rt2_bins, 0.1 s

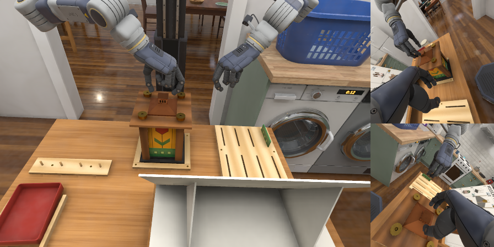R 447 3 239, 0 0 -100, 0 100 0, 50, tips 15 14 124, 24 79 125, 6 80 125, -10 40 66, -22 39 60. L 377 202 218, 0 0 -100, -34 94 0, 30, tips 15 -24 124, 24 -68 125, 6 -69 125, -10 -40 66, -21 -39 59. Base. Camera 973 46 577, -74 4 -67, 0 100 6

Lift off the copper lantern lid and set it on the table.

0 128 128 121 128 128 128 122 128 128 128 128 128 128 128 128 128 128 128 128 128 128 128 128 128 128 128 128 128 172 128 128 128 128 128 128 128 128 128 127 128 128 128 128 128 128 128 128
